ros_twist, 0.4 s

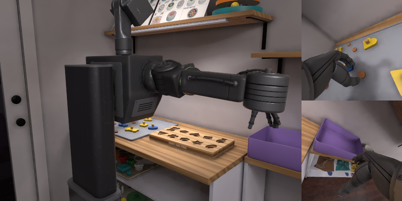R 402 -399 218, 0 1 -100, 85 -52 0, 81, tips 13 -10 103, 18 89 104, 3 90 105, -11 90 102, -24 88 86. L 586 568 58, 0 0 -100, -77 -64 0, 36, tips 12 -15 104, 20 -64 105, 5 -64 105, -9 -33 56, -18 -33 50. Base. Camera -526 -718 480, 70 69 -18, 70 -71 -1

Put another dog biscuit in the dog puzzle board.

right_twist: {linear: {x: 0.000, y: 0.000, z: 0.000}, angular: {x: 0.00, y: 0.00, z: 0.00}}
right_gripper: {position: 0.081}
right_thumb: {thumb_x: 0.000, thumb_y: 0.000, thumb_z: 0.000}
right_index: {index_x: 0.000, index_y: 0.000, index_z: 0.000}
right_middle: {middle_x: 0.000, middle_y: 0.000, middle_z: 0.000}
right_ring: {ring_x: 0.000, ring_y: 0.000, ring_z: 0.000}
right_little: {little_x: 0.000, little_y: 0.000, little_z: 0.000}
left_twist: {linear: {x: 0.000, y: 0.001, z: -0.040}, angular: {x: 0.00, y: 0.00, z: 0.00}}
left_gripper: {position: 0.036}
left_thumb: {thumb_x: 0.000, thumb_y: 0.000, thumb_z: 0.000}
left_index: {index_x: 0.000, index_y: 0.000, index_z: 0.000}
left_middle: {middle_x: 0.000, middle_y: 0.000, middle_z: 0.000}
left_ring: {ring_x: 0.000, ring_y: 0.000, ring_z: 0.000}
left_little: {little_x: 0.000, little_y: 0.000, little_z: 0.000}
cmd_vel: {linear: {x: 0.000, y: 0.000}, angular: {z: 0.000}}
